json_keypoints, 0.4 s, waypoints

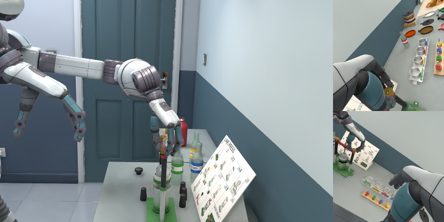R 432 -542 445, 0 0 -100, 100 0 0, 119, tips 21 -14 152, 30 130 154, 6 130 155. L 730 -241 292, 0 -1 -100, -71 70 0, 23, tips 21 -34 154, 29 -78 155, 6 -78 155. Base. Camera 658 -1318 702, 7 97 -25, 100 -6 4
{"right": {"points": [432.0, -542.3, 564.8, 362.5, -542.4, 444.8, 501.5, -542.3, 444.8], "thumb": [21.3, -13.6, 151.9], "index": [30.0, 129.6, 153.6], "middle": [5.7, 130.3, 154.5]}, "left": {"points": [730.6, -240.5, 411.7, 714.9, -226.2, 291.6, 745.9, -256.7, 291.8], "thumb": [20.9, -33.9, 153.7], "index": [29.5, -77.8, 154.7], "middle": [5.7, -77.8, 155.1]}, "base": [0.0, 0.0, 0.000]}

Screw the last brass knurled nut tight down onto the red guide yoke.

{"right": {"points": [432.2, -542.4, 564.7, 362.7, -542.4, 444.7, 501.7, -542.3, 444.7]}, "left": {"points": [730.0, -239.7, 411.4, 724.1, -228.9, 291.4, 736.4, -251.0, 291.5], "thumb": [23.0, -51.7, 149.6], "index": [29.5, -69.6, 152.1], "middle": [5.7, -75.3, 153.2]}, "base": [-0.1, 0.0, 0.000]}
